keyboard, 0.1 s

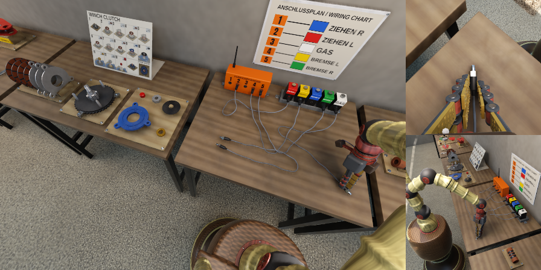R 581 711 202, 16 94 -30, -89 1 -45, 13. Base. Camera 736, 0 85 52, 100 0 0

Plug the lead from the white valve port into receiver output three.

> r2 x13
